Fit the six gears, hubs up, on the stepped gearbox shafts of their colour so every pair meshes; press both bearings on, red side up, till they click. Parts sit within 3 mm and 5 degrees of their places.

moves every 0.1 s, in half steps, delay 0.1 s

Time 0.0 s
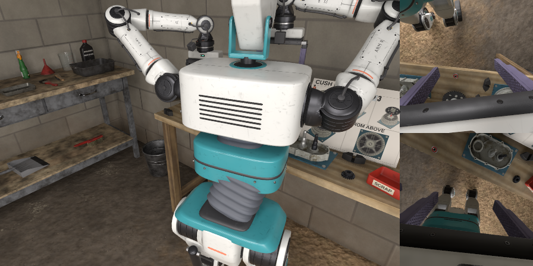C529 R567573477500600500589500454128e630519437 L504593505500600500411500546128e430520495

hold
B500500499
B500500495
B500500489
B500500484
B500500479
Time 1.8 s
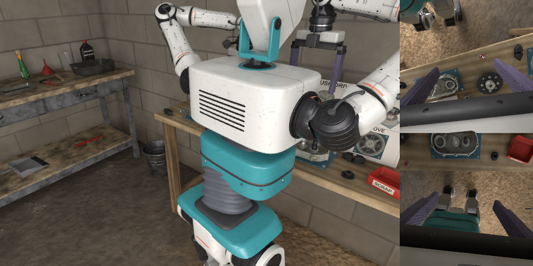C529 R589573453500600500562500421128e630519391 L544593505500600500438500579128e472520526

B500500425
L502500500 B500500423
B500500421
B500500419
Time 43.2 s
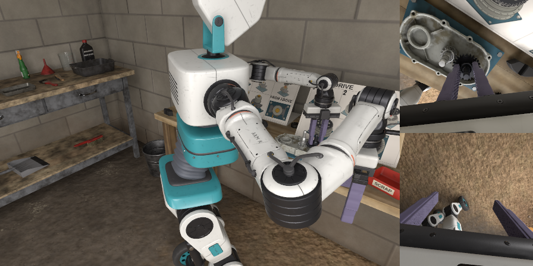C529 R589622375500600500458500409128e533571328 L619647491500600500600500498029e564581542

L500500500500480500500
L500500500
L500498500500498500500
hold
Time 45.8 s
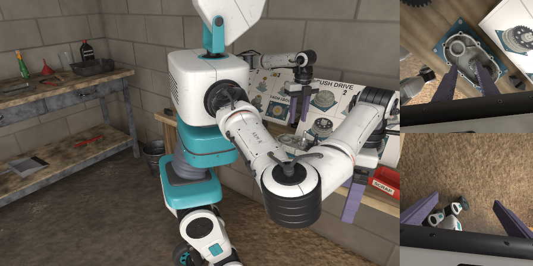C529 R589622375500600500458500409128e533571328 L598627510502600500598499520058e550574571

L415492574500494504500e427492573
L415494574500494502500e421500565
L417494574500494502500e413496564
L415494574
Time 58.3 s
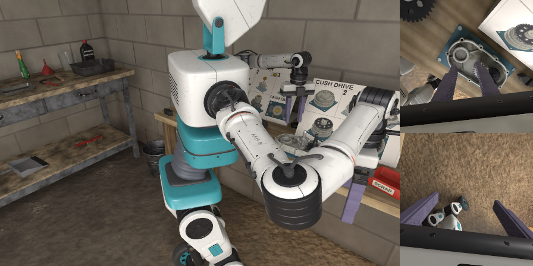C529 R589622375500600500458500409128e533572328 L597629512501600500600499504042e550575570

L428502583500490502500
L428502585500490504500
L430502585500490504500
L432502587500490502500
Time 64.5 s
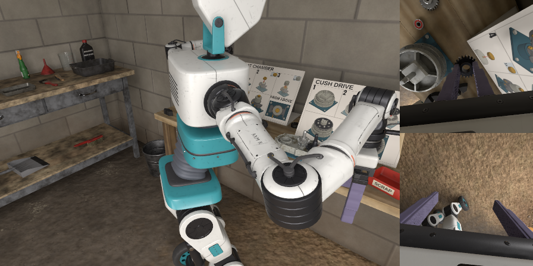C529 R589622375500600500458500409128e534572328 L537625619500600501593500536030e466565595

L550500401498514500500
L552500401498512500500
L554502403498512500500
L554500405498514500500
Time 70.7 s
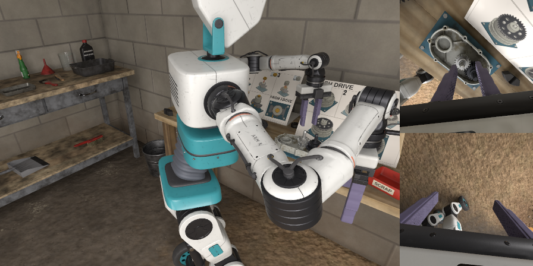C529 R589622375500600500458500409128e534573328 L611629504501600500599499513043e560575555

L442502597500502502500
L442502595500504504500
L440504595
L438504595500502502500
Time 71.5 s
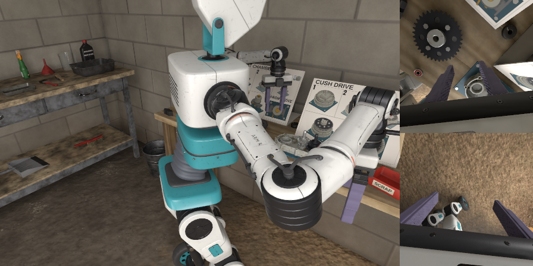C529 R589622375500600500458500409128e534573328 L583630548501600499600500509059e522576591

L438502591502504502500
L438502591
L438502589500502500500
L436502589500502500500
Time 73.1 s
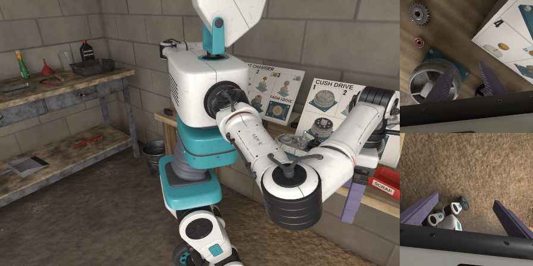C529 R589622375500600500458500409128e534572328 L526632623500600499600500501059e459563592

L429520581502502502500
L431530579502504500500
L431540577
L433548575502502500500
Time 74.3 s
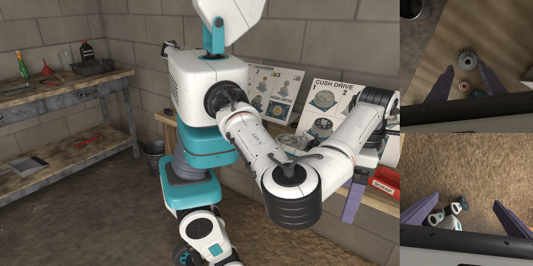C529 R589622375500600500458500409128e533572328 L496648657500600500600500496059e461564593

L504526500
L510546502
L506546502
L502536500
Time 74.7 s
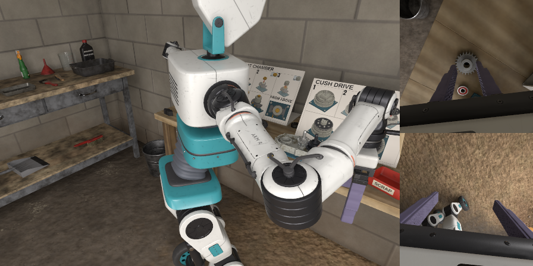C529 R589622375500600500458500409128e533572328 L497656657499600500600501496045e464566594

L500520500
L500510500
hold
L500502500
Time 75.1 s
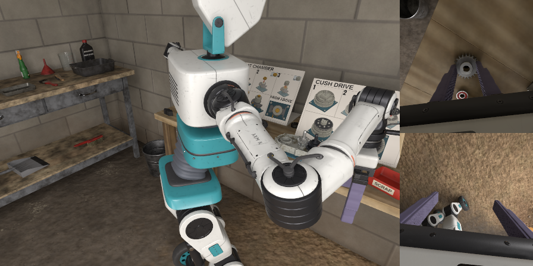C529 R589622375500600500458500409128e533572328 L497659657500600500600500496045e465566594

L500500500500500500460
L500500500500500500460
L500500500500500500460
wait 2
L502502500500500498471
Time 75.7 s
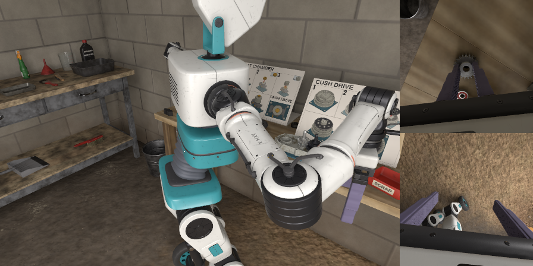C529 R589622375500600500458500409128e533572328 L497659657499600500600501496029e465566594

hold
hold
hold
hold
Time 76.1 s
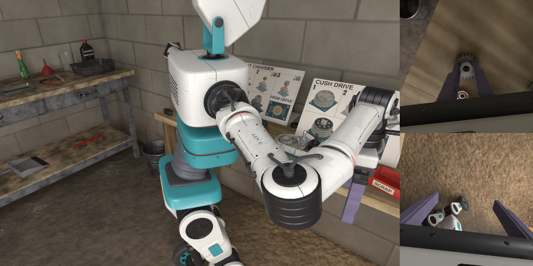C529 R589622375500600500458500409128e533572328 L497659657500600500600500496029e465566594

hold
L510468494
L520436484500502500500e472496491
L535424465500504500500e472490489
L557430449500504500500e478492490
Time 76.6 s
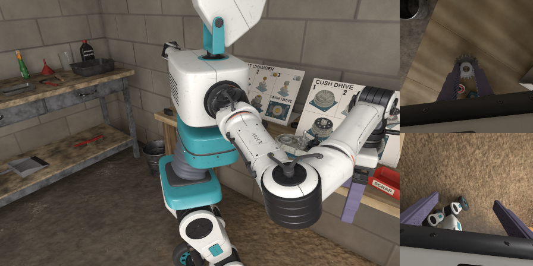C529 R589622375500600500458500409128e534572328 L502649653500600500600500494029e460565592

L567440441500506500500e488492494
L571446437498506498500e496496498
L571458431498506500500
L577468427498506500500
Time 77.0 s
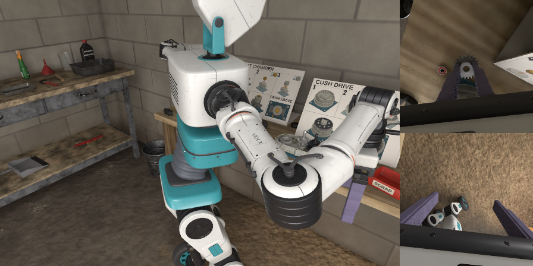C529 R589622375500600500458500409128e534572328 L515638641500600501600500491029e458563592

L577482425498506500500
L577490423498506500500
L575492421500506498500
L573492419500506498500
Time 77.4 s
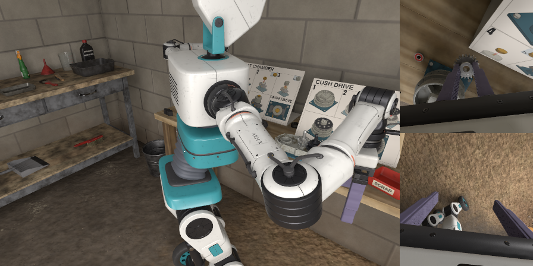C529 R589622375500600500458500409128e534572328 L532634624500600500599500486029e462564593

L573492419498506500500
L572494417498506500500
L570494417498506500500
L568492415500508500500
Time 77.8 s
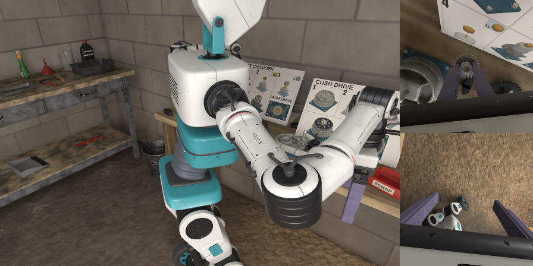C529 R589622375500600500458500409128e533572328 L547633606500600500598500482029e471567596

L566492415500508500500
L566492413498506498500
L564492413498506498500e572512505
L562492411500506500500e582510498
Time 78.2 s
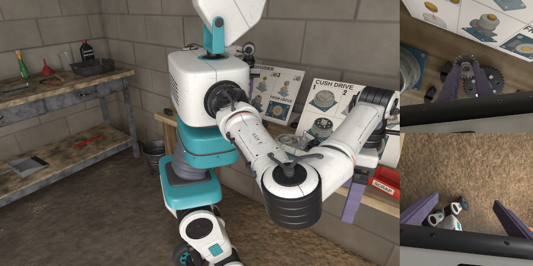C529 R589622375500600500458500409128e533572328 L562632587500600500597500476029e486571599

L562492409500506500500e584512494
L560494409498506500500e586510488
L558492409498506498500
L556492407500506498500
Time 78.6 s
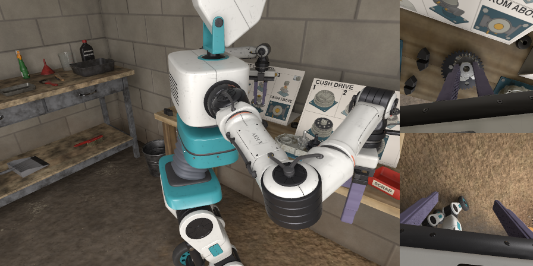C529 R589622375500600500458500409128e533572328 L576630567500600500596500472029e505573597

L554492407500506500500
L554492405500506500500
L554492405500506500500
L552492405500506498500
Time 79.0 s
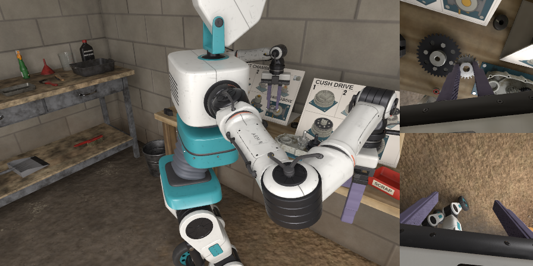C529 R589622375500600500458500409128e533572328 L588629546500600500595501468029e525575590

L550492403498506498500
L546492401498508498500
L546492401500508500500
L546494401500506500500
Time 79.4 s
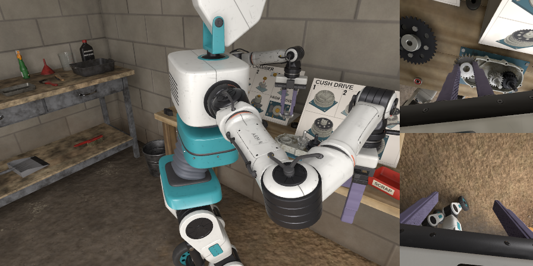C529 R589622375500600500458500409128e533572328 L600627522499600500593501462029e547575573

L544498401500506498500
L540504405498506498500
L531514423498504498500
L521524448500504498500
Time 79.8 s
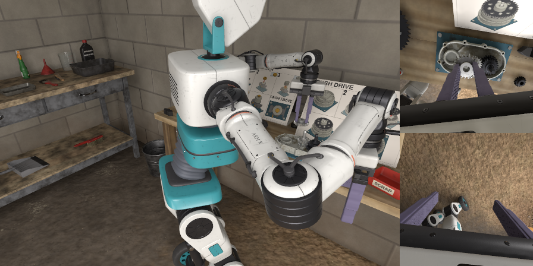C529 R589622375500600500458500409128e533572328 L608628504499600500591501459029e557575560

L512518474
L504504492
hold
hold
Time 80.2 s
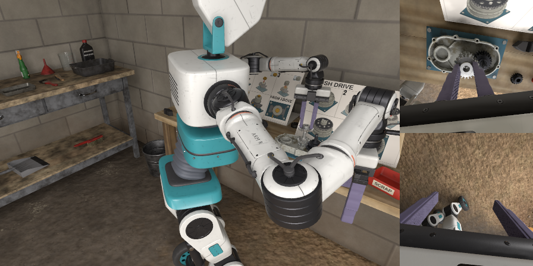C529 R589622375500600500458500409128e533572328 L610631499500600500590500457029e560576554

L498504500
L498508500
L500518500
L500524500500496500500
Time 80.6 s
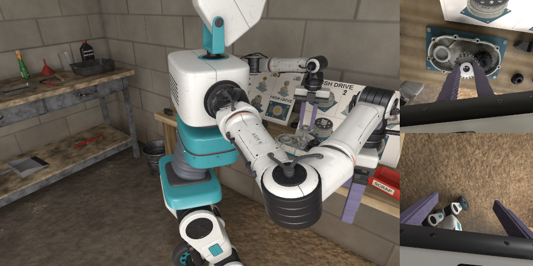C529 R589622375500600500458500409128e533572328 L610632499500600500591500457029e560576554

L500520500500484500500
L500510500500470500500
L498506500500464500500
L498504500500462500500
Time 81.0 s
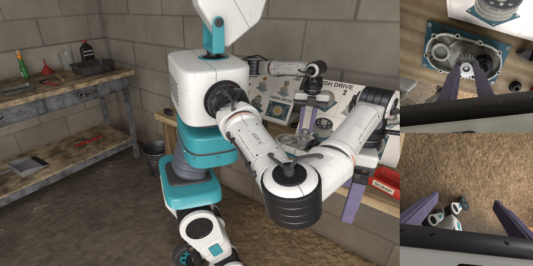C529 R589622375500600500458500409128e533572328 L610637499500600500596500472029e560579554

L500504500500462500500
L500504500500466500500
L500500500500478500500
hold
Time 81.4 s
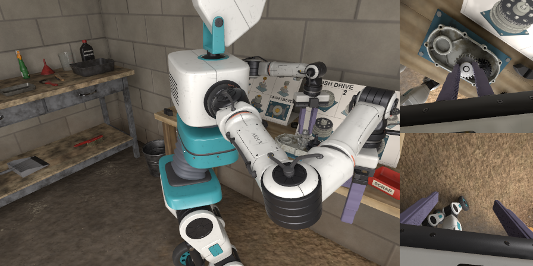C529 R589622375500600500458500409128e533572328 L609638499500600500600500498029e560580554

hold
hold
L500508500
L500514500
L500514500
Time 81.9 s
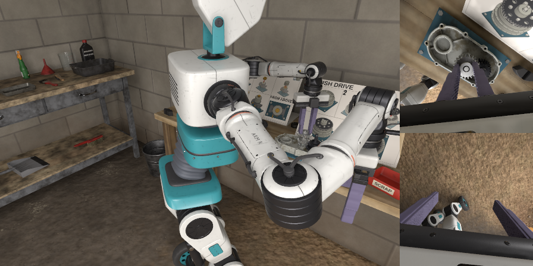C529 R589622375500600500458500409128e533572328 L609639499500600500600500500029e559581554

L500512500500500500513
hold
hold
hold
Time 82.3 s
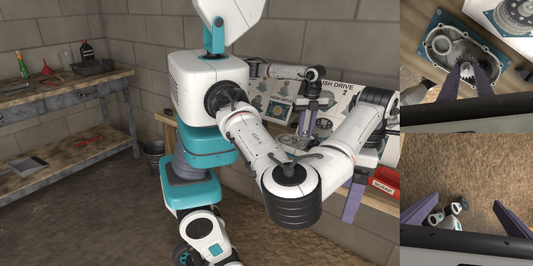C529 R589622375500600500458500409128e533572328 L609641499500600500600500500040e559582554

hold
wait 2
R517508528500500500460 L496470506
R535514557500502500460 L488440514
R547518575500502500460 L469442537e481468544
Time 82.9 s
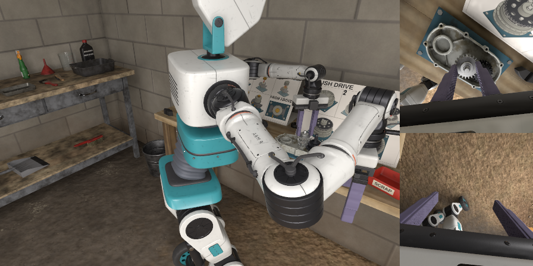C529 R591623379500600500458500409128e540569329 L609636500500600500600500500042e559579556

R554522583 L447460559
R556522589 L435476571
R556522589500502498500 L431488575500500502516e439478581
R554522587e587474560 L431494575e433478577
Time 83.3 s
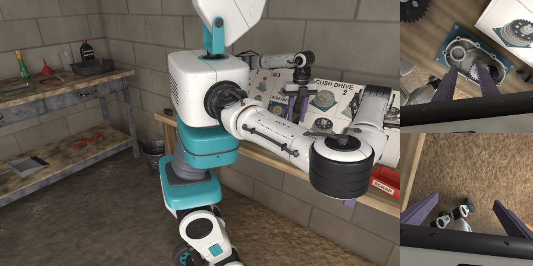C529 R601627395499600500457499410128e556563336 L599628511501600500600499500042e552576568

R554522587502500498460e579476565 L431492575
R556522589502500498466 L429494575
R556522589502502498500 L429496575
R556522589 L431494577
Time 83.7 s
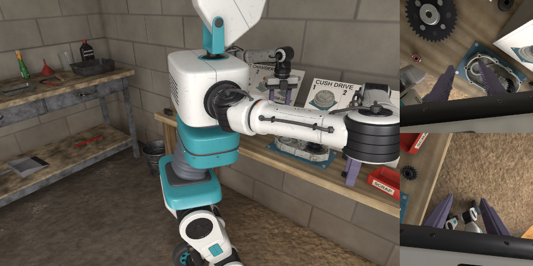C529 R613632414499600499456499410058e575558351 L584627527501600500600499500058e536573584

R556522587 L431492577
R556524587500502498500 L431492575
R556530585 L431494575
R554538583 L431494575
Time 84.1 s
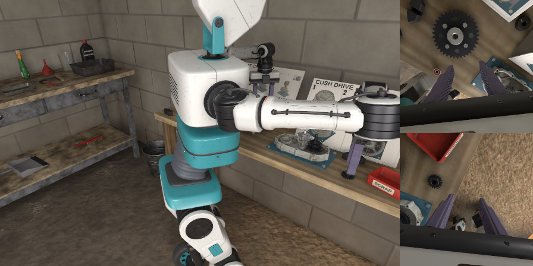C529 R625638433499600499455499411058e589559370 L569625544501600500600499500058e515572595

R549544577502502498500 L431494575
R541540563 L431492575
R531532545 L433492575
R516516524 L431492575
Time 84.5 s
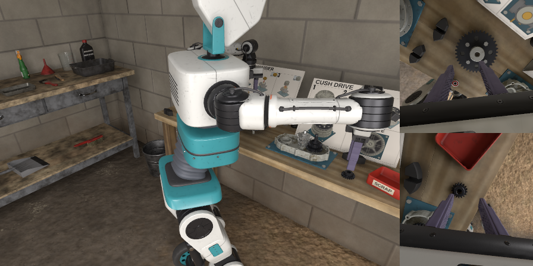C529 R635647450498600499454499411058e596565389 L554624561500600500600500500058e490570599

R506504506 L433492573
L445494559
L461496543
L478498524
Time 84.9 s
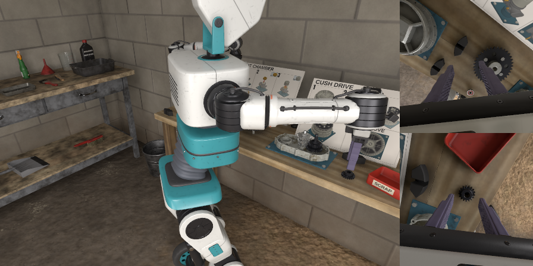C529 R637649453499600500454499411058e596566393 L540622576500600500600500500058e468566596

hold
hold
hold
hold
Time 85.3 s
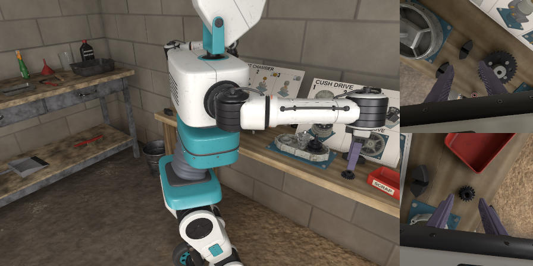C529 R637649453500600500454500411058e596566392 L538622579500600500600500500058e465565594

R502524498500500500486
R502546496
R500548498e500516504
R500536500
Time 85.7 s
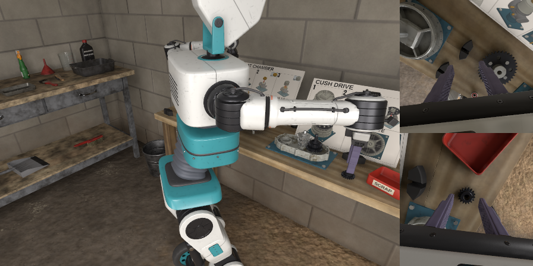C529 R638654452499600500454499411058e596569393 L538622579500600500600500500058e465565594

R500522500
R500512500
hold
hold
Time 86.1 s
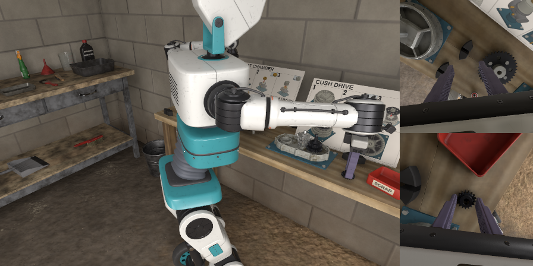C529 R638659452499600500454500411044e596571394 L538622579500600500600500500058e465565594

R500500500500500500460
R500500500500500500460
R500500500500500500490
R500500500500500500490
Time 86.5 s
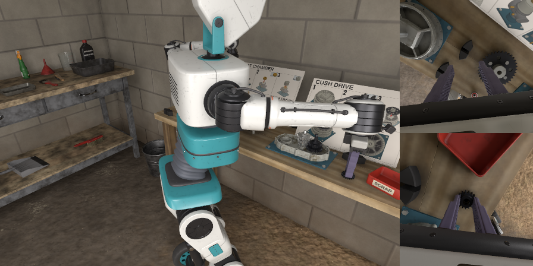C529 R638659452500600500454500411029e596571394 L538622579500600500600500500058e465565594

R500500500500500500490
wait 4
R498468506500498500500
R494434512500496500500
R487414528500490498500
R477414544500486500500
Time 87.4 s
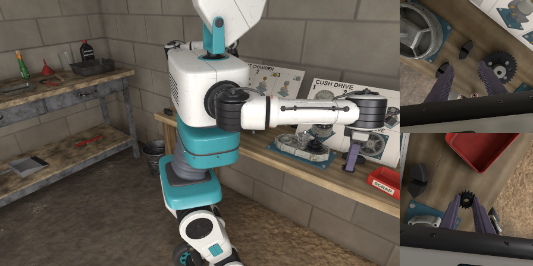C529 R637650454500600500456500410029e596567393 L538622579500600500600500500058e465565594

R471418559500484500500
R467426567500482500500
R463436573500482502500
R461448579500484502500
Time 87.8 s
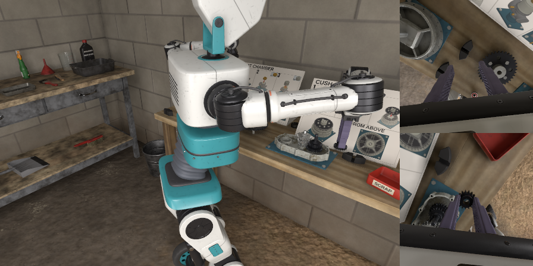C529 R630633468500600500468500405029e596559399 L538622579500600500600500500058e465565594

R458470585500484500500
R456494587500484500500
R465514571502486500500e493500558
R477524548502490500500e495506540
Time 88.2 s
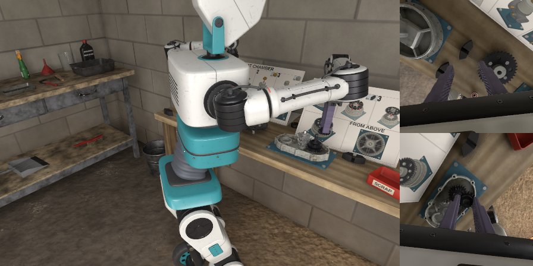C529 R620629487500600499481499402029e595556417 L538622579500600500600500500058e465565594

R488516524 L500500500
hold
hold
hold
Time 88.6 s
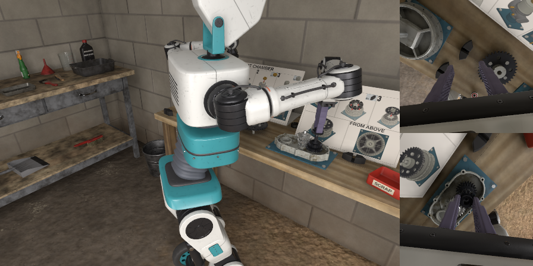C529 R619631490500600500483500401029e595557420 L538622579500600500600500500058e465565594

R500504500
R498508500
R500518500
R500524500500502498500
